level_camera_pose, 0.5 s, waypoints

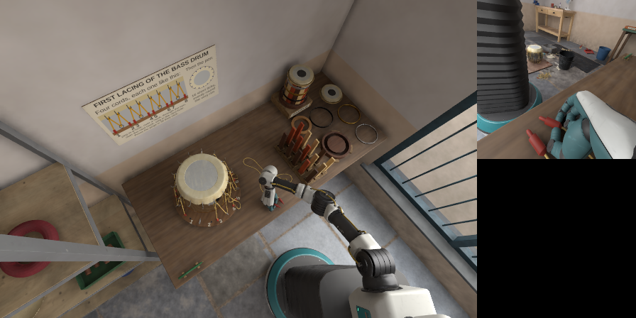R 258 1410 296, 43 88 -20, -42 0 -91, 1, tips 18 34 104, 19 58 106, 7 43 71, -10 40 63, -21 39 57. Base. Camera 1405, 3 92 38, 100 -3 0
R564853324543588480458500409001t500500500i500500500m500500500r500500500l500500500 B500500500

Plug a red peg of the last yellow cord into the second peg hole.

R565853324543588480458500409000t501506498i501492497m500500493r500501494l500501495
